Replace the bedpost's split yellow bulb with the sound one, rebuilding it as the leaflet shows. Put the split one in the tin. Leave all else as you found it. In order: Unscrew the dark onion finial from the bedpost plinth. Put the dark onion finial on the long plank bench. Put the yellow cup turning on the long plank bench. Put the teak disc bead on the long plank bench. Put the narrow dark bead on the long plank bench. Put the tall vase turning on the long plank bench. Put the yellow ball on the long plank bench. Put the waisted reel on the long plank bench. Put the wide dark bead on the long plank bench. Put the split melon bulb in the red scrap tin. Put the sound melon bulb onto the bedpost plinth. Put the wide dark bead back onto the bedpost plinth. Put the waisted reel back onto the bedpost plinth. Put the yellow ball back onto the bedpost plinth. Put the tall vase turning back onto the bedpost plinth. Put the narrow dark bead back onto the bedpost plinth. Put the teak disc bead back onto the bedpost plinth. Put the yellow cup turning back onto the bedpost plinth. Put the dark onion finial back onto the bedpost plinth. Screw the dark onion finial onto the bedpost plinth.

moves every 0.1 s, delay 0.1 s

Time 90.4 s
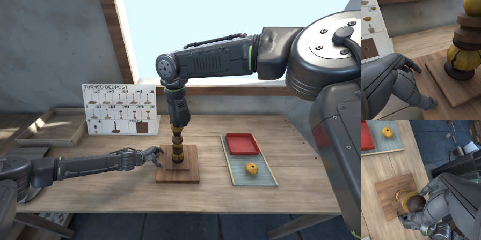C542 R501586346484587546530548418025t513513604i513562605m506538552r492536547l482535543e555518303 L480652348558582498496500400043t515499605i514423606m505464561r492466555l482467549e400581288 E500542

R495500499500571500500t500498500i500502500e488499499
R494500500500574500500t500495500i500507500m500499504r500500501l500499503e493504502
R495499501500575500500t500496500m500498506r500498505e499508504
R495500502500575501500t499498500i499505500m500498506r500499504l500498505e501509505
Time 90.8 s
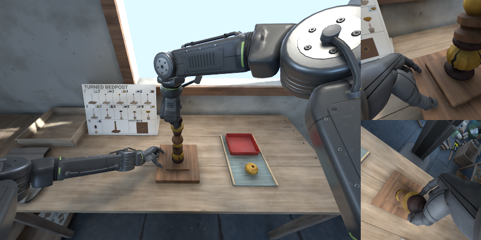C542 R500586347523587543460549422031t513509604i513568605m506537556r492535549l482534545e552519303 L480652348558582498495500400043t515499605i514423606m505464561r492466555l482467549e400581288 E500542

R496500504500575501500m499500505l500500503e503509504
R498500505500575500500m499500504r500498503l500500502e505509504
R499499505500575500500r500498503l501500501e505505503
R500500505500575500500e506503502
